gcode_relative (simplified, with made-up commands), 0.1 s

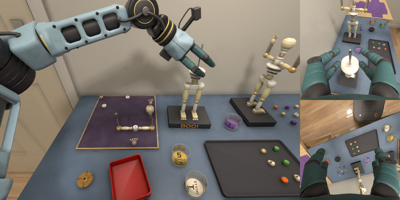R 381 -281 298, 0 0 -100, 0 100 0, 112, tips 19 -66 131, 19 66 131, -19 66 131, -19 -66 131. L 569 26 227, 40 -68 -61, -86 -50 0, 45, tips 19 31 131, 19 -30 131, -19 -31 131, -19 31 131. Base. Head 20 37. Camera 134 29 403, 75 27 -61, 34 -94 0

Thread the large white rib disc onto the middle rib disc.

T2 G91 G1 X-0.2 Y0.1 Z0.4 A-0.1 B0.3 C0.0 S56.3
T2 M100 (thumb) 0.0 3.0 0.0
T2 M100 (index) 0.0 -2.8 0.0
T2 M100 (middle) 0.0 -3.6 -0.2
T2 M100 (ring) 0.0 3.9 -0.1
